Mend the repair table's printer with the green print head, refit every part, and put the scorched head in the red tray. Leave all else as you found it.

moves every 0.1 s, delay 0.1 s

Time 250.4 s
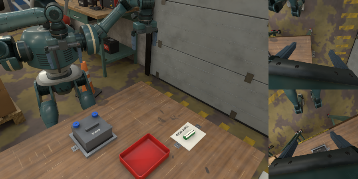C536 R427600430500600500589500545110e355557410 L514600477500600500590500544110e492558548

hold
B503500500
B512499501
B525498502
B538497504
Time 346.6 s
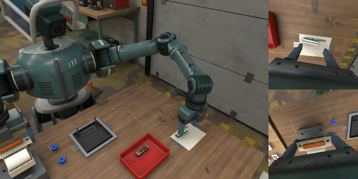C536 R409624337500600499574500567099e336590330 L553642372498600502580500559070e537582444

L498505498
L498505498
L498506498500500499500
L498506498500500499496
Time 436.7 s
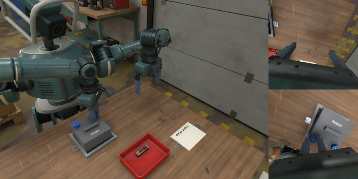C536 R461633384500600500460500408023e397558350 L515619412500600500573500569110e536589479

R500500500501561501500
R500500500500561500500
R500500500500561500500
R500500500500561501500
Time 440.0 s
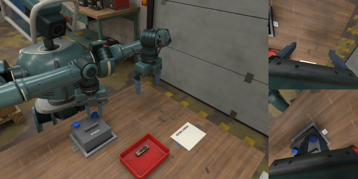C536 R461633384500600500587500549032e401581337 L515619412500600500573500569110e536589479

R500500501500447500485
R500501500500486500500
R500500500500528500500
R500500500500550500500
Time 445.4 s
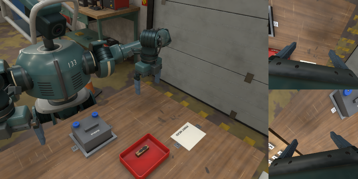C536 R419614333501600500596499529110e347584328 L515619412500600500573500569110e536589479

hold
hold
hold
R500500500
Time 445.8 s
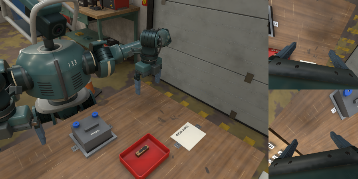C536 R420614333500600501596500529110e348584328 L515619412500600500573500569110e536589479

hold
hold
hold
hold
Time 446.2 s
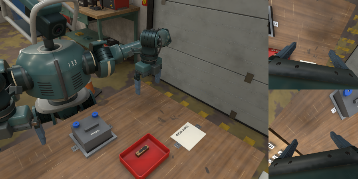C536 R420614333500600501596500529110e348584328 L515619412500600500573500569110e536589479

hold
hold
hold
hold
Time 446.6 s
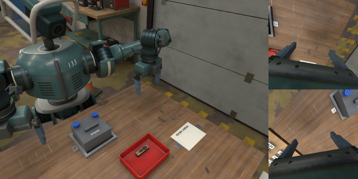C536 R420614333500600501596500529110e348584328 L515619412500600500573500569110e536589479

done
